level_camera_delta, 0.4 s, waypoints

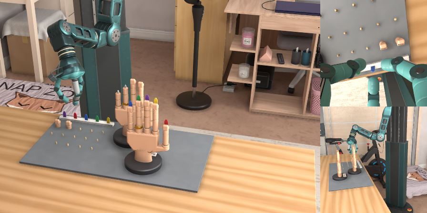R -305 806 1533, 0 100 0, -51 0 86, 27, tips 0 -22 152, 19 11 152, -18 11 152. Base. Camera 1792, 0 48 88, 100 -1 0

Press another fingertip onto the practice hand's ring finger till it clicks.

R434567520500524501501t500500500i500500500m500500500 B500500500
